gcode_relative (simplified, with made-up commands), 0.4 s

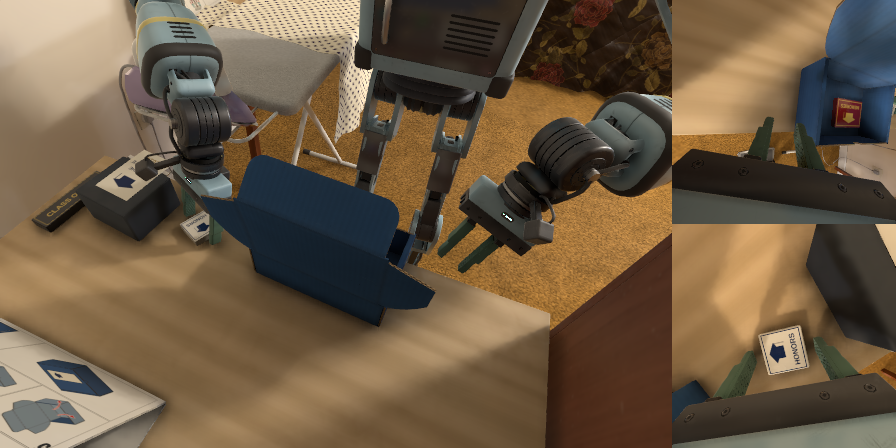R 503 -314 18, 23 -12 -97, -46 -89 0, 80. L 466 133 92, 31 -38 -87, -19 -92 34, 30. Base. Camera 838 43 565, -60 -17 -78, -33 94 4

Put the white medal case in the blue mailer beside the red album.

T1 G91 G1 X0.0 Y0.0 Z0.0 A0.0 B0.0 C0.0 S51.3
